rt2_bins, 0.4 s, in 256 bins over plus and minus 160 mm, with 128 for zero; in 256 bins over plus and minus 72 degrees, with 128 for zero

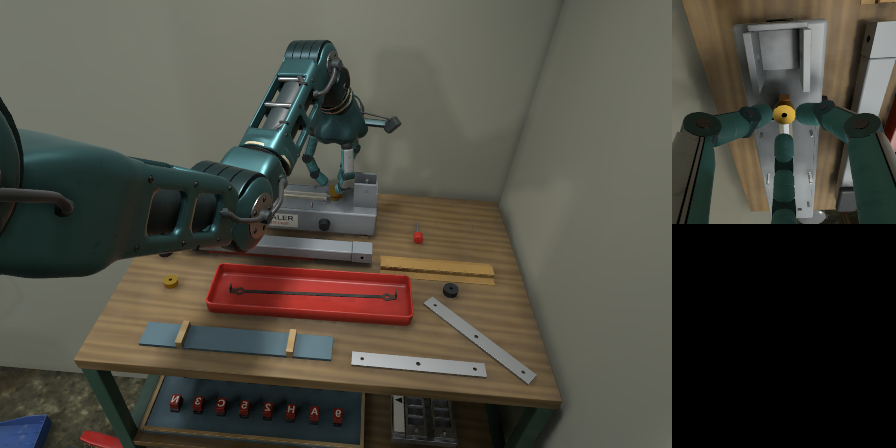R 627 -223 99, 0 1 -100, -79 61 0, 25, tips 0 -21 152, 18 10 152, -18 10 153. Base. Camera -88 -204 574, 78 -3 -63, 0 -100 4

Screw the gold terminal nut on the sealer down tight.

0 128 128 129 128 128 128 228 128 132 128 125 126 128 132 126 128 128 128 128
